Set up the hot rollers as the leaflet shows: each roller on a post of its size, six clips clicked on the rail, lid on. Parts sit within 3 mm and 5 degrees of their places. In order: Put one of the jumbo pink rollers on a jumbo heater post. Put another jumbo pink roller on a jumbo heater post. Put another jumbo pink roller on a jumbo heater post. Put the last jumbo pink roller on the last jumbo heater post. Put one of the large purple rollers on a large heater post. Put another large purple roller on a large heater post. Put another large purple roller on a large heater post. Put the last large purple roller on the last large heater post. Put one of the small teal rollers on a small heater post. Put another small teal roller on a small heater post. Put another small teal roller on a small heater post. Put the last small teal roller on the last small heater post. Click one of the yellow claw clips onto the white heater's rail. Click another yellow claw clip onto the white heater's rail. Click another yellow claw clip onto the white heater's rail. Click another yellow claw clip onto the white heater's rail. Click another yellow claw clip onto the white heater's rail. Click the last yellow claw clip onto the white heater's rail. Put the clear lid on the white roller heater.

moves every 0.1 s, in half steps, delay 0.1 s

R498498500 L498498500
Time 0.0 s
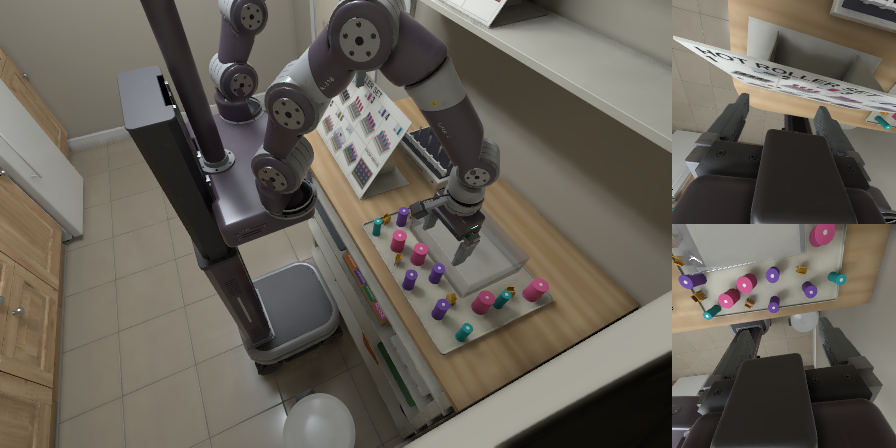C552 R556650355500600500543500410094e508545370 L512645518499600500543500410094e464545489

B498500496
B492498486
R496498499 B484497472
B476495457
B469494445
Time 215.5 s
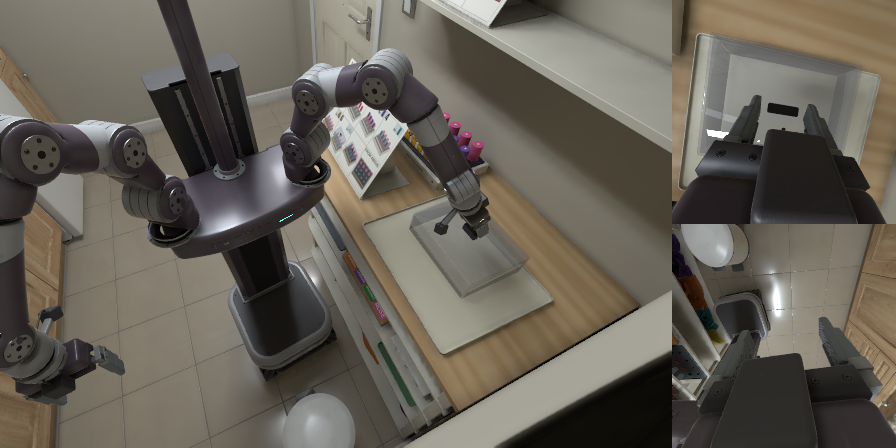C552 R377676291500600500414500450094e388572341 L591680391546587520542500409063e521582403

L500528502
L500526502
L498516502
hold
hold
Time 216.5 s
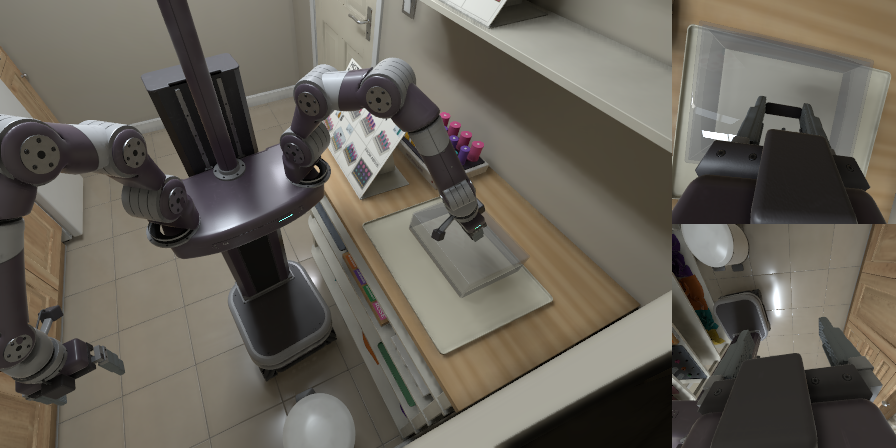C552 R377676291500600500414500450094e388572341 L591686391545587521542500409050e523585402

L500500502500500500490
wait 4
L500482502
L500458504
L504424508
L503402516
L510394533
L517404551
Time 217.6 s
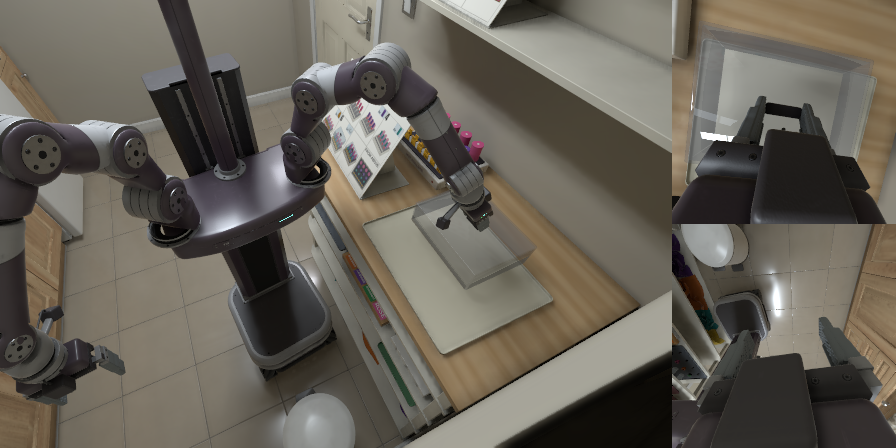C552 R377676291500600500414500450094e388572341 L592671393545587520541500409050e517576407

L524420570
L527440586
L528460598
L526474604
L520486605502498498500
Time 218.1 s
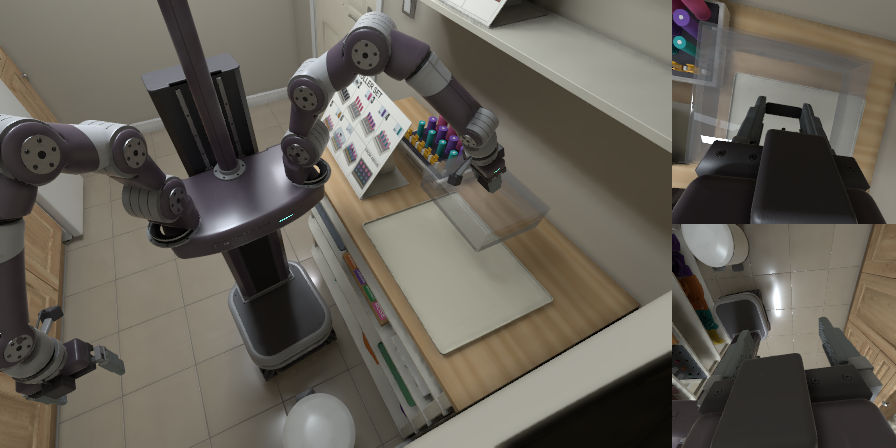C552 R377676291500600500414500450094e388572341 L599656413545587520541499409050e514570418

L516490607
L512494609
L508494609
L502494610
L498494610
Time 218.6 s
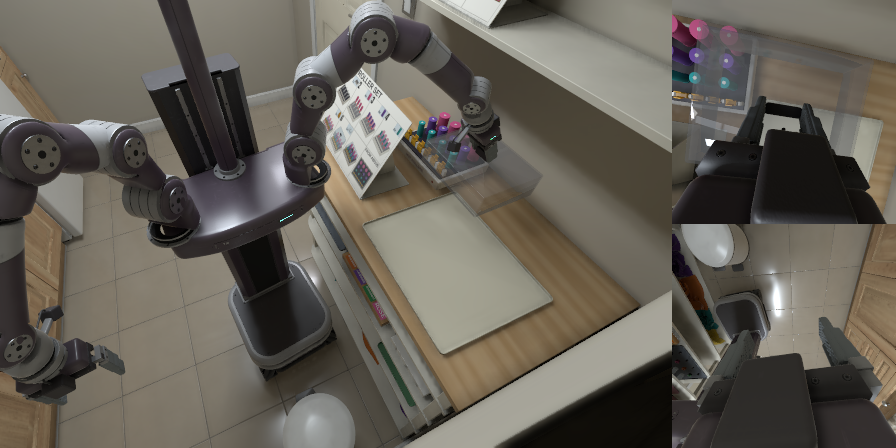C552 R377676291500600500414500450094e388572341 L603655441545587520541500409050e516570429

L494494610
L490494608
L484494607
L480494609
L476494605
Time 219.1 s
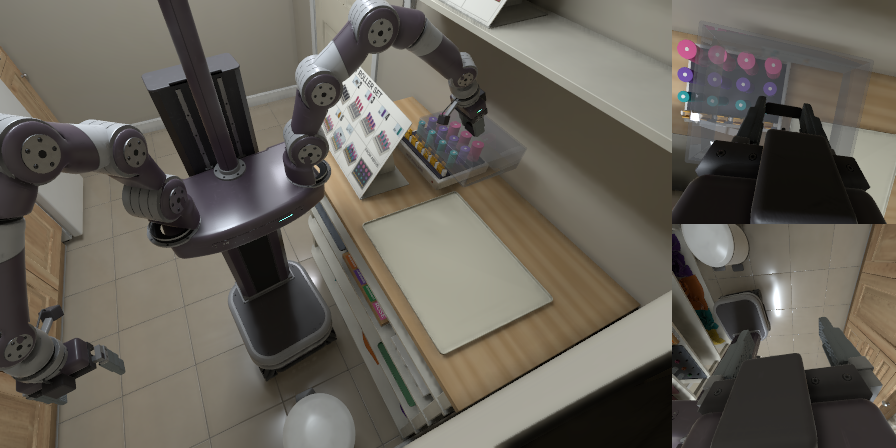C552 R377676291500600500414500450094e388572341 L601655469546587520541499409050e516571441

L474496603
L473496589
L476498571
L483498543502498500500
L491504520
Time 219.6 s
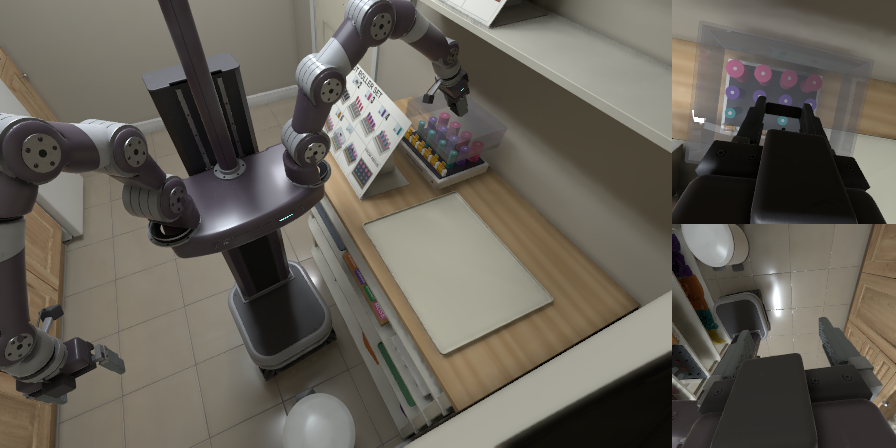C552 R377676292500600500414500450094e388572341 L595655492546587520541499409050e515573450

L496502506
L498500500
hold
hold
hold
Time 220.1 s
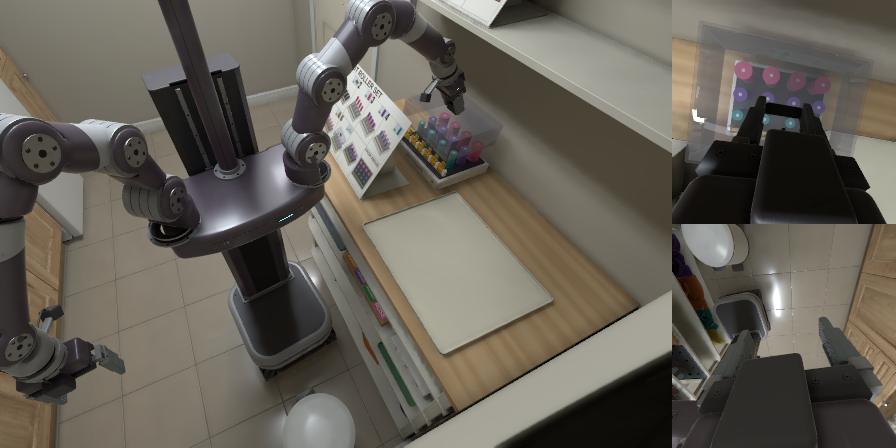C552 R377676292500600500414500450094e388572341 L595656494545587521542500409050e516573450

L498496500
L498498500
L498506498
L496514496500498500500
L496524498
L498532498
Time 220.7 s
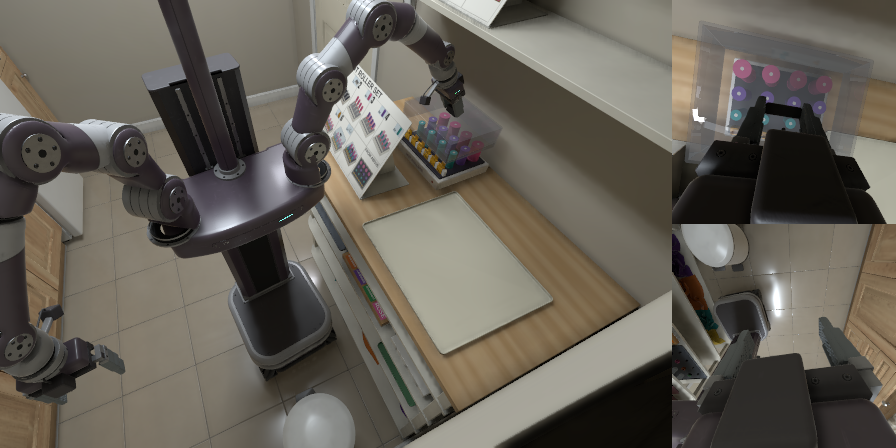C552 R377676292500600500414500450094e388572341 L595660494545587521543500410050e517574451

L498542500
L498548500
L498552500
L498548498
L496540498
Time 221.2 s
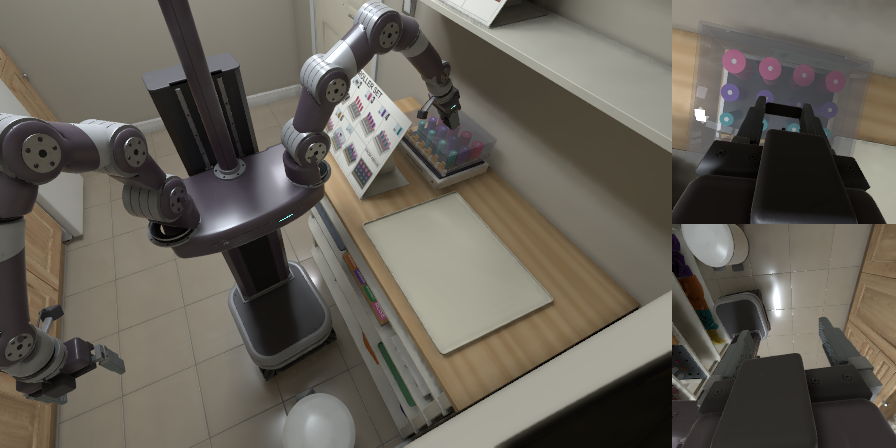C552 R377676292500600500414500450094e388572341 L595672494545587521543500410050e521578453

L496526500
L496512500
hold
hold
hold
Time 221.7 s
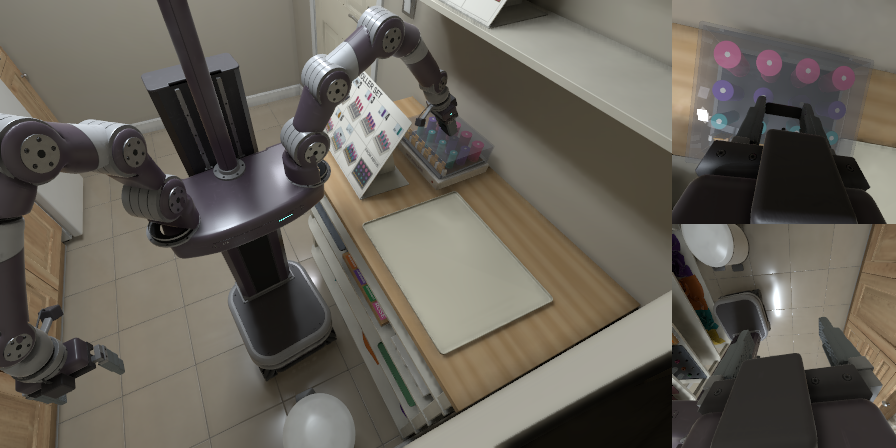C552 R377676291500600500414500450094e388572341 L595677494545587521543500410050e523582454

L500502500500500502510
hold
L500500500500500500500
hold
L498490500
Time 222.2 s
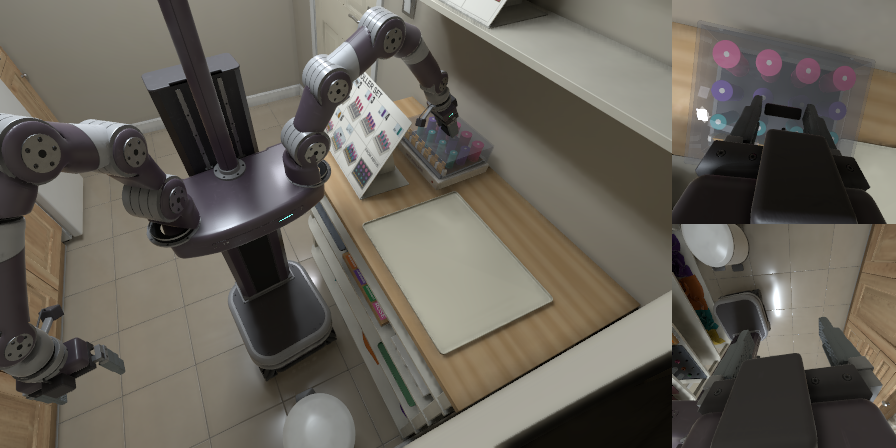C552 R377676292500600500414500450094e388572341 L595678494545587521543500410060e523582454

L498472500
L499452490
L500434472500502502500
L503434448498504504534
L509448422498506504500
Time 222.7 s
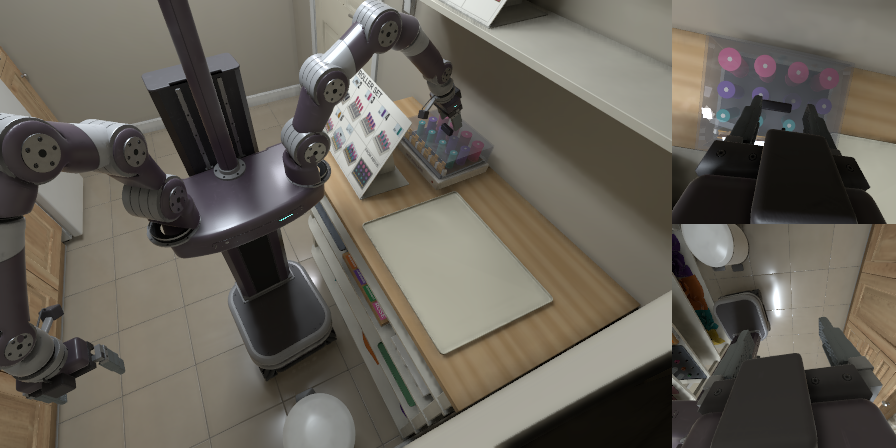C552 R377676292500600500414500450094e388572341 L595665488544587520542500409060e519575449

L512468405498508504500
L512480397498510506500
L510490392496510508500
L510496394496508506500
L512498397498508506500
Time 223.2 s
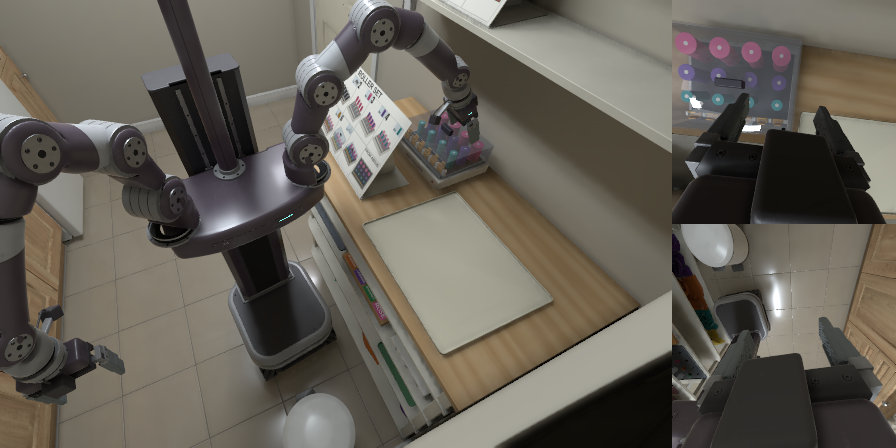C552 R377676291500600500414500450094e388572341 L599660462541590516535500406094e517571438

L510500402498508506500
L509500418496508504500
L503502446496506504500
L502500470
L501500486
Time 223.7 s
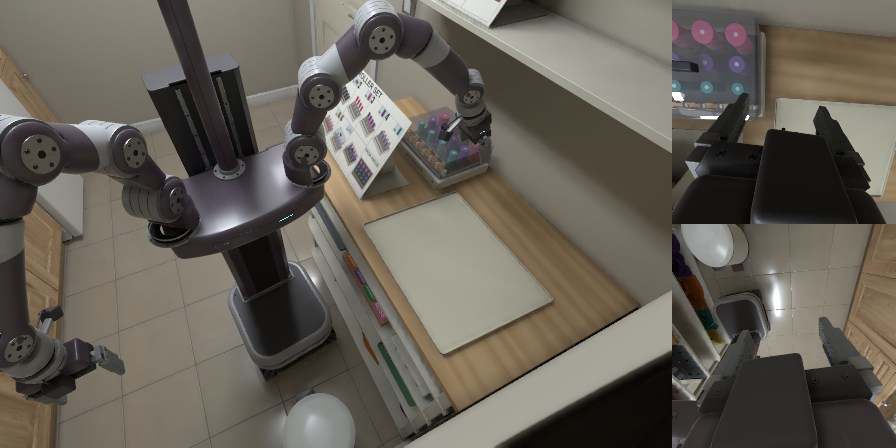C552 R377676291500600500414500450094e388572341 L600660444539591512530500405094e519571431

hold
hold
hold
hold
hold
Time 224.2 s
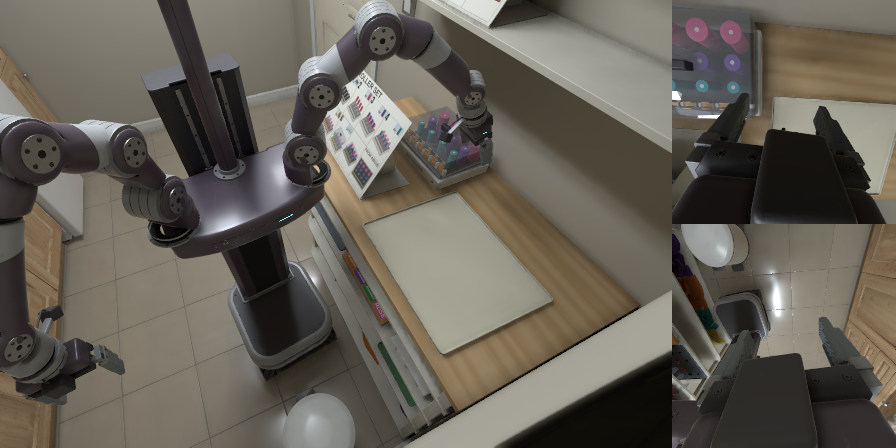C552 R377676291500600500414500450094e388572341 L601661443539591512530500405094e519571431

hold
hold
hold
hold
hold
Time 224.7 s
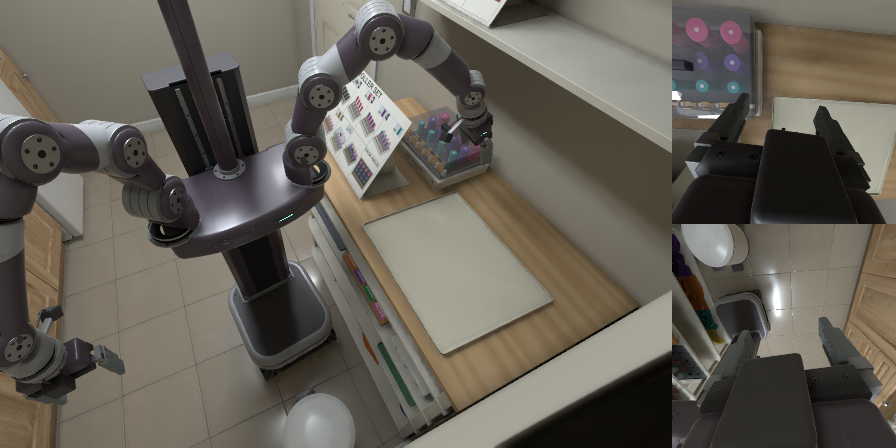C552 R377676291500600500414500450094e388572341 L601661443539591512530500405094e519571431

done
